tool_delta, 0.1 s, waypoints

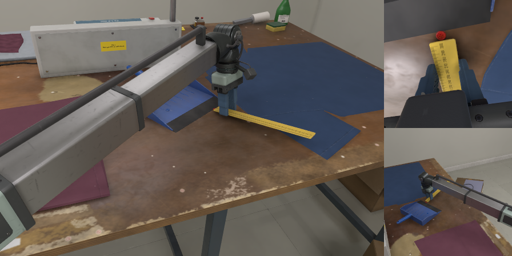R 143 497 825, 13 99 -11, 64 0 77, 33. Camera 522, 4 57 82, 100 -6 0

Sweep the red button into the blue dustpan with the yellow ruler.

R512500492500500500467
